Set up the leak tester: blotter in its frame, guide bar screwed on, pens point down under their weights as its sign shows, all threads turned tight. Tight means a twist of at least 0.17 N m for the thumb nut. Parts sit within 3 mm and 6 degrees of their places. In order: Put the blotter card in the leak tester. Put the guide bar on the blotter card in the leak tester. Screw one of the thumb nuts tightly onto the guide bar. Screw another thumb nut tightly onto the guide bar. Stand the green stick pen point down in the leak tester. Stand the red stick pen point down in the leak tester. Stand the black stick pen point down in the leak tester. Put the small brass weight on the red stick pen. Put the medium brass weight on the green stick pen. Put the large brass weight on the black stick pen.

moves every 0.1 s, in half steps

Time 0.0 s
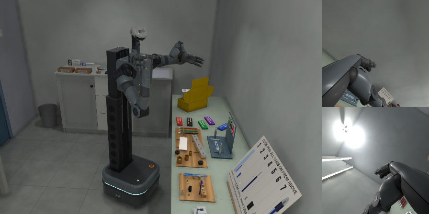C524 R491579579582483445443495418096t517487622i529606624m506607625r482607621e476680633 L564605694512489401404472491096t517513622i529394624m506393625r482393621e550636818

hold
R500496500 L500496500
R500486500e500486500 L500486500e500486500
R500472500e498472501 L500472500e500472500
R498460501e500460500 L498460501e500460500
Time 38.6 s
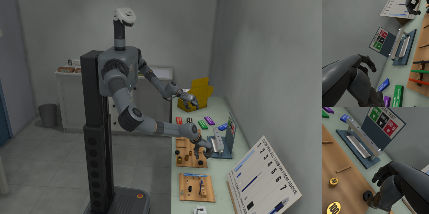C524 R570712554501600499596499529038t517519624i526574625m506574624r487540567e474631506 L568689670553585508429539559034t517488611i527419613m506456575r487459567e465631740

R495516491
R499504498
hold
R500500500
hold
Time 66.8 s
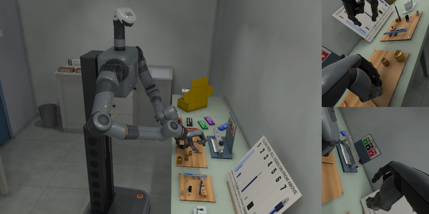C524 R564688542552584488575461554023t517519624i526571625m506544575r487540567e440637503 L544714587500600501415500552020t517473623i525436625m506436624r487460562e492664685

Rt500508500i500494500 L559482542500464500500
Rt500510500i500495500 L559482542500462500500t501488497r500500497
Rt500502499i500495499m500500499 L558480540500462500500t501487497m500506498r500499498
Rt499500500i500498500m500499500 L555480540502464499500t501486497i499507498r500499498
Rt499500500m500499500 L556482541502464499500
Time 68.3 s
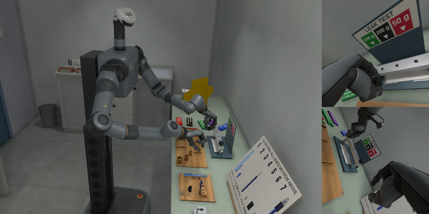C524 R564688542552584488575462554008t516529624i525563625m506544575r487540567e440637503 L590699622500600501411500454019t517472623i525436625m506437624r486458556e504658674

L556482541499464498500e542466489
L549486536499468498500e531474482
L538496529500474500500e527476487
L524504518502484499500e522480494
L515508510502492499500e516486500
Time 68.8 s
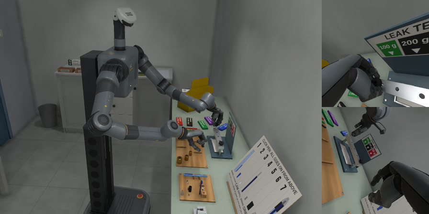C524 R564688542552584488575462554008t516529624i525563625m506544575r487540567e440637503 L602697630500600500426500432019t517472623i525436625m506437624r486458556e513650671

L505508504
hold
hold
L501500502
L501500502
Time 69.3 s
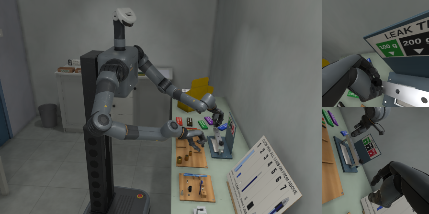C524 R564688542552584488575462554008t516529624i525563625m506544575r487540567e440637503 L602698631500600500427500431019t517472623i525436625m506437624r486458556e514650672

L499502498499500498500
L498504497495500496500
L497508499495500496500
L498512501498500497500
L498514501499500498500
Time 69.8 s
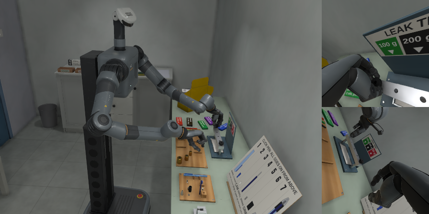C524 R563688542552584488575462554008t516529624i525563625m506544575r487540567e440637503 L602700631503600498427501431019t517472623i525436625m506437624r486458556e512651673

L500512500499500498500
L500508500
hold
R501500502
hold
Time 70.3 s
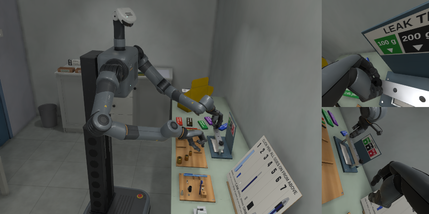C524 R564688542552584488575461554008t516529624i525563625m506544575r487540567e440637503 L602701631504600498427501431019t517473623i525437625m506437624r486458556e512651673

Lt502487497i499507498m500505498
Lt501495499i500503499m500502499
L500500500t500501500i500499500m500499500
Lt500501500i500499500m500499500
L500498500t500502500i500498500m500498500
L502498503t500502500i500498500m500498500
R499500498 L507498505501500502500t500504500i500495500m500495500r500500501
L508498507t500510500i501489500m500489500r500501505
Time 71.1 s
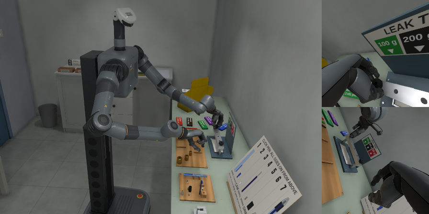C524 R564688542552584488575462554008t516529624i525563625m506544575r487540567e440637503 L603701631503600498427501431030t517478624i525432625m506432624r487458557e512651673

L508500507501500502500t500517499i501485500m500484500r500502506
L508500509502500503500t500516499i501488500r500502507
R501500502 L508500509t500506500r500501505
L507500508501500502500t500499500r500500504
L508500509501498502500
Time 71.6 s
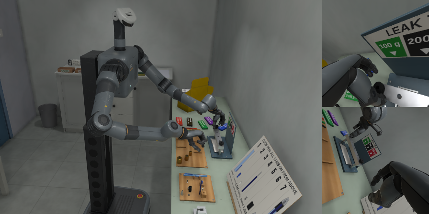C524 R564688542552584488575462554008t516529624i525563625m506544575r487540567e440637503 L605701633501600499427500431057t517491623i527418625m506418624r487460566e514650672

L502498520501500502500
L499500533t500498500
L511500542t499496501
L531500537t500493501
L544500512t501490501
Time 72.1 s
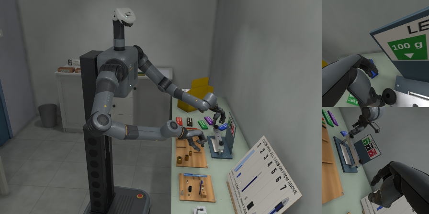C524 R563687542552584488575461554008t516529624i525563625m506544575r487540567e440637503 L608701642500600500427500431058t514492624i527418625m506418624r487460566e514649675

R503502501 L544502479t504491500
R502502496 L522502455t505495500
R500502496500500500500 L493500448t505500500
L466500465t503505501
L453502490t500509501e481522523
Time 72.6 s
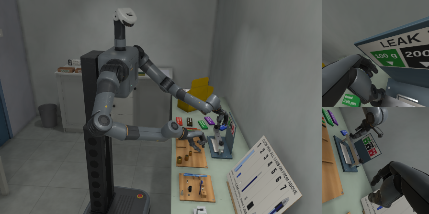C524 R564688541552584488575462554008t516529624i525563625m506544575r487540567e440637503 L609701632500600499427500431047t522482624i527418625m506418624r487460566e517646668

L459502521t498509500e481522539
L475504545t495507500e482520545
R500498504 L503504549t495502499
L529502541t495497500
L541502515t498493500
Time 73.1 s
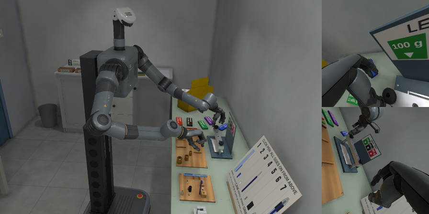C524 R563687542552584487575462554008t516529624i525563625m506544575r487540567e440637503 L608701642500600500427500431061t513495623i527418625m506418624r487460566e514649676

L544502484t502491500
L524500458t504493500
R500502496 L498500445t506498501
L471502459t505504501
L453504479t503510501
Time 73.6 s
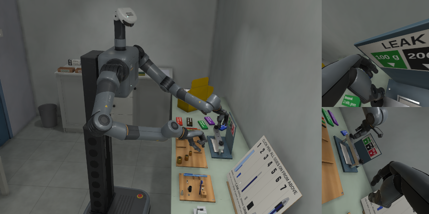C524 R564688541552584488575462554008t516529624i525563625m506544575r487540567e440637503 L610701633500600499427500431045t521479623i527418625m506418624r487460566e517645668

L454504513t498513501
L469502539t495511500
R500498504 L497504550t494505500
R503500505 L523504547t495500500
L540504521t497495500
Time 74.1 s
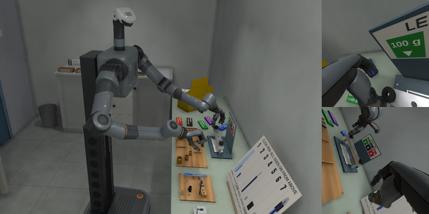C524 R563688542552584487575462554008t516529624i525563625m506544575r487540567e440637503 L607701641500600500427500431064t513498623i527418625m506418624r487460566e513650675

L546502492502498499500t501492500
L529500462t504492500
R500502496 L505500444t507496501
R499500494 L477502453t506502501e497502488
L456504472500500500500t504509501
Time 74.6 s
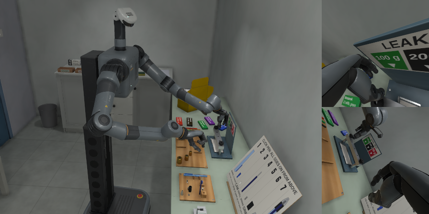C524 R564688541552584487575462554008t516529624i525563625m506544575r487540567e440637503 L611701633500600500428500431046t521480623i527418625m506418624r487460566e517645668

L459504494t499513501
Lt496511500
R500498504 L495502507
L499502503t496503499
R503502501
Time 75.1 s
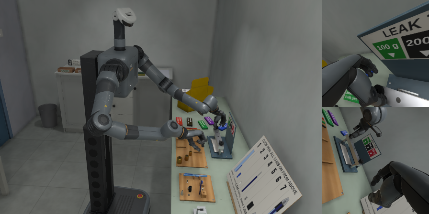C524 R564688542552584487575462554008t516529624i525563625m506544575r487540567e440637503 L606702633500600500428500431060t517494623i527418625m506418624r487460566e515648670

L500500500t497499500
L491500512t498497500
L484500528
L487502526t499496500
Lt500495500
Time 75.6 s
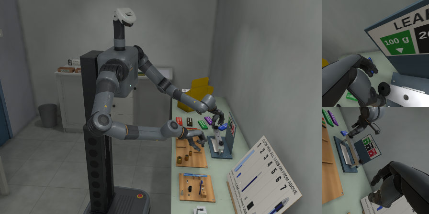C524 R564688542552584487575462554008t516529624i525563625m506544575r487540567e440637503 L604702637500600500428500431058t515492623i527418625m506418624r487460566e513650674

Lt501494500
hold
R498500497 Lt502495501
R499500498 L509498511
L518500527t503495501
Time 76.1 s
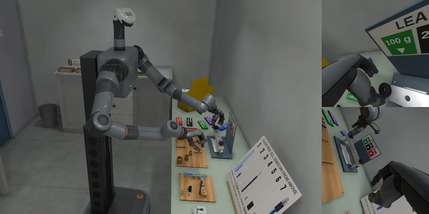C524 R563688541552584487575462554008t516529624i525563625m506544575r487540567e440637503 L605702638500600500427500431058t514492624i527418625m506418624r487460566e513650675

L518500527t503494500
Lt504492500
hold
Lt503497500
L501500497
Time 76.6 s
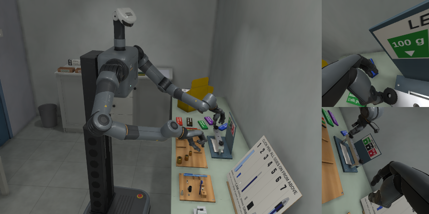C524 R564688542552584487575462554008t516529624i525563625m506544575r487540567e440637503 L606702641500600500427500431052t516486624i527418625m506418624r487460566e514650676

L498500501t504499500
L488498507
L478498501t503500500
L473498477t500502500
L477500453t498496500i500504500m500504501
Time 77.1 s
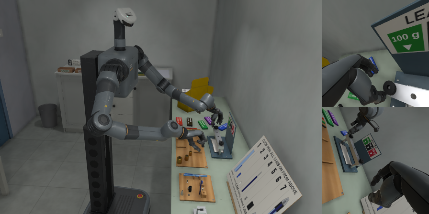C524 R564688542552584487575462554008t516529624i525563625m506544575r487540567e440637503 L602702639500600500428500431052t519486624i527418625m506418624r487460566e511652678

L492500442i499510500m500510501
R500500500 L505502453500486500500i499511500m500511500
L507502475498448501500t499496500i500505500m500506500
L501500495500430500500t499497500i500503500m500504500
L497500499500454500500t500496500
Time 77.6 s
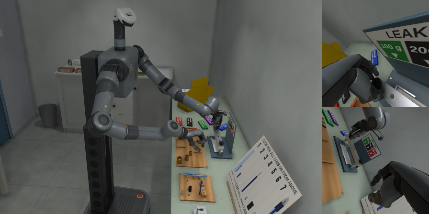C524 R564688542552584487575462554008t516529624i525563625m506544575r487540567e440637503 L602702630500600500455500411036t517480624i526428625m506428625r487460566e515646660

R500500500 Lt500499500
L499498503t501491498i500505499m500505498r500500499
Lt500496500i500504500m500504500r500500501
Lt500496500i500505500m500505500
Lt499503501i500504501m500504501r500500501
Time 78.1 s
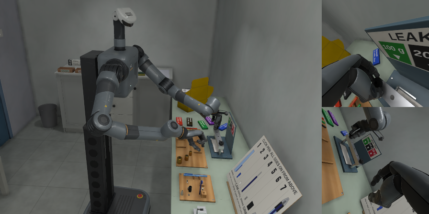C524 R564688542552584487575462554008t516529624i525563625m506544575r487540567e440637503 L602702631500600499457500410025t517475624i525433625m506434625r487460567e516645658

Li500505500m500505500
Lt500502500i499506500m500505500
Lt500498500i500503500m500501500
R497500499 L499500498t501488498i500506498m500504498r500500498
Lt502477494i499510496m500509496r500500497
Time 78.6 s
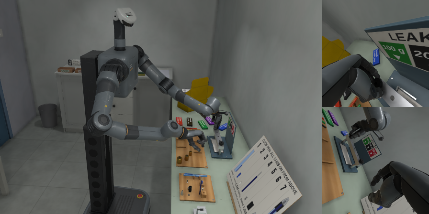C524 R563688542552584487575462554008t516529624i525563625m506544575r487540567e440637503 L602702631500600500457500410021t517475624i525437625m506438625r487460566e516645658

L498500497t503470490i499514495m500513494
Lt502478493i499512496m500511495r500500497
L500500500500516500500t502481494m500510495r500500497
L502500499500554500500t502483495i499511496m500509496r500500497e489528564
R500498500 L500498500500586500500t503480494i499512496m500511496r500500497
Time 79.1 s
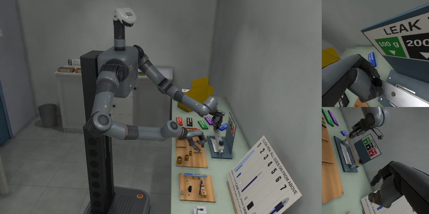C524 R563688542552584488575462554008t516529624i525563625m506544575r487540567e440637503 L602702631500600500435500424019t516473623i525438625m506438624r487460561e514648664

L499498498500600500500t503476492i499513495m500512495r500500497
L499500498500602500500t502482494i499511496m500509496e482512605
L499500498500602500500t501482495r500499497
L499500498500602500500t500480494
L498498497499600498500t499478493i499513496m500509496
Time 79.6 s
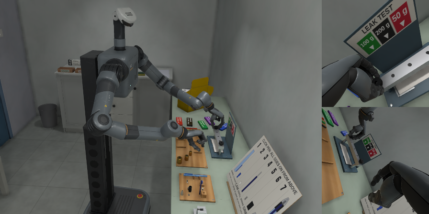C524 R564688542552584487575462554008t516529624i525563625m506544575r487540567e440637503 L602702631500600501400500507018t521473623i525437625m506439624r487459557e510650690

L498498497499586498500t498475492i499515495m500510496r500499499e510466561
L498498497497548499500t497475491i499516494m500511495
L498498497498516501500t495475491i499517494m500510495r500499499
Lt494475491
hold
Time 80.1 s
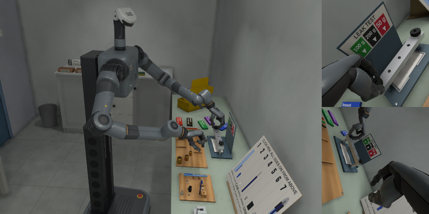C524 R564688542552584487575462554008t516529624i525563625m506544575r487540567e440637503 L603702631500600500407500536018t523472623i525436625m506440624r486457556e511646699

L498498497500514500500
L498498497500542500500t493475491
L498498497500554500500
L498498497500536500500t491475491m500509496
hold
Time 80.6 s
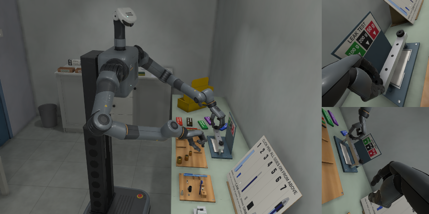C524 R564688542552584487575462554008t516529624i525563625m506544575r487540567e440637503 L603702631500600500420500560018t520472623i525435625m506441623r486457556e514641701

hold
hold
L496498493500510500500
L496498493500516500500
L496498493500512500500
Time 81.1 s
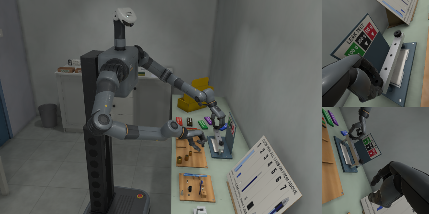C524 R564688542552584487575462554008t516529624i525563625m506544575r487540567e440637503 L603702631501600500424501565016t512471623i525435625m506442623r486457556e515640702

Lt500481494i499514495m500505497
L492496493t505496500i500505499m500501500
Lt505503501i500499500m500498501
Lt504503500i500499500m500497500
Lt503503500i500498500m500497500
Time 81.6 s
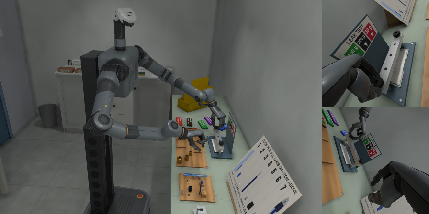C524 R564688542552584487575462554008t516529624i525563625m506544575r487540567e440637503 L603702631501600500425501566021t513473623i525433625m506440624r486457556e515640702

Lt502503500i500498500m500497500
Lt502505500i500495500m500493500r500501502
Lt503504501i500496500m500491500r500501505
R501500502 L500500504i500498500m500491500r500503506
R502500503 Lt501499500m500496500r500502506
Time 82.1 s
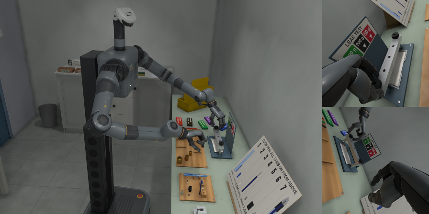C524 R563688541552584487575462554008t516529624i525563625m506544575r487540567e440637503 L602701630501600500425501566034t516479624i526429625m506428624r487460561e515640702

L503492505r500501505
L499482503t500498500m500501501r500500504
L491476505501504502500
L481478511500508504500m500501500
L466486522498514508500
